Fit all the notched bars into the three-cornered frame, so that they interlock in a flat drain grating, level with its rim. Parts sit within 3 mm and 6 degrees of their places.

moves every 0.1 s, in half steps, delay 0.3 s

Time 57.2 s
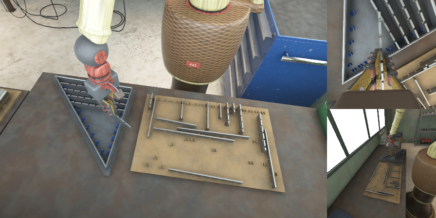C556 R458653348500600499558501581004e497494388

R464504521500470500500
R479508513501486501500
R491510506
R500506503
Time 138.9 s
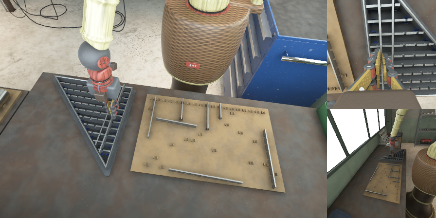C556 R459660350500600500401500516003e495500388

R501506501
hold
hold
hold
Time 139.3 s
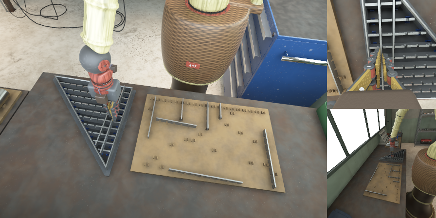C556 R459663350500600500401500516003e494502388

hold
R504496501500500500510
R504496501500500500506
hold
hold
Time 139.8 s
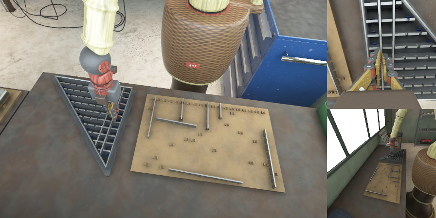C556 R459664350500600500401500516003e494502387

R501496501
hold
hold
hold
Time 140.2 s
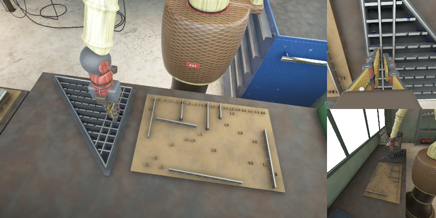C556 R459664350500600500401500516012e494502387

R507482499
R514468494500498500500
R530464482500494500500
R548472472500488500500
R571480455500474500500
